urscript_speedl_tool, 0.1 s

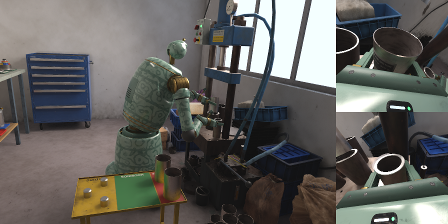R 434 563 1701, 83 21 51, 52 -1 -85, 62. L 436 463 1922, 92 27 -28, -25 -16 -96, 84. Base. Camera 1141, 1 28 96, 100 -5 0

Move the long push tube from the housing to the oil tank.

speedl(in_tool([-0.019, -0.001, -0.001, -0.27, -0.04, 0.03]), a=5) # right
rq_move(133) # right
speedl(in_tool([-0.028, -0.018, 0.006, 0.00, -0.03, -0.01]), a=5) # left
rq_move(85) # left
set_base([0.000, 0.000, 0.00])
